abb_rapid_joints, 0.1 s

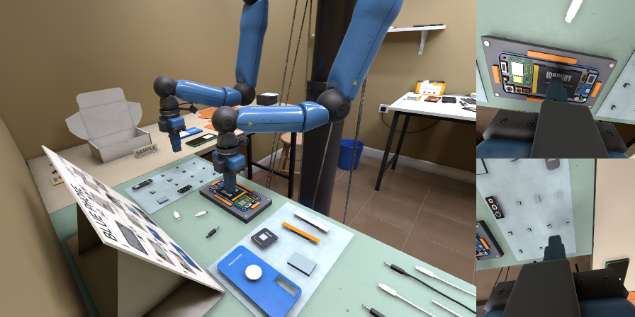R joints 12 5 105 0 -109 -12, 448 -293 902, 0 0 -100, 0 -100 0, 0. L joints -33 12 84 0 -95 32, 437 -19 836, 0 0 -100, -1 -100 0, 0. Torso joints 748. Base. Camera 834 442 1252, -61 -64 -46, -70 71 -6
T_ROB_R: MoveAbsJ [11.9,4.8,104.6,-0.1,-109.3,-12.1], vmax, fine, tool0;
T_ROB_R: g_MoveTo 0.0;
T_ROB_L: MoveAbsJ [-33.1,11.6,84.1,0.1,-95.5,32.5], vmax, fine, tool0;
T_ROB_L: g_MoveTo 0.0;
Set_torso [747.6];
Set_base [0.0,0.0,0.0];

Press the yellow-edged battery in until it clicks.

T_ROB_R: MoveAbsJ [11.9,4.9,104.9,-0.1,-109.7,-12.1], vmax, fine, tool0;
T_ROB_L: MoveAbsJ [-33.2,10.9,84.9,0.1,-95.6,32.6], vmax, fine, tool0;
Set_torso [746.1];
Set_base [0.2,-0.1,0.0];
